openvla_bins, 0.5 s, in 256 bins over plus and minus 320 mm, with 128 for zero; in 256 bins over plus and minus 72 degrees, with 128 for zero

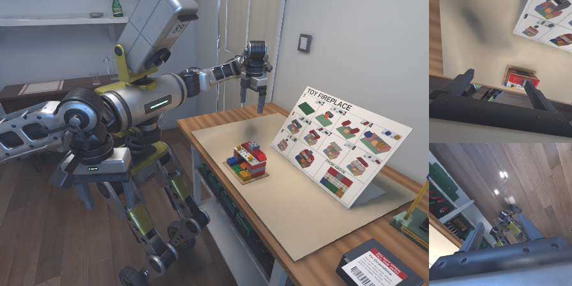R -220 124 495, -1 85 52, -100 4 -8, 73. L 148 -153 941, -1 85 52, 45 47 -76, 110. Base. Camera 588, 1 -85 -52

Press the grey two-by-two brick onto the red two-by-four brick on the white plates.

done
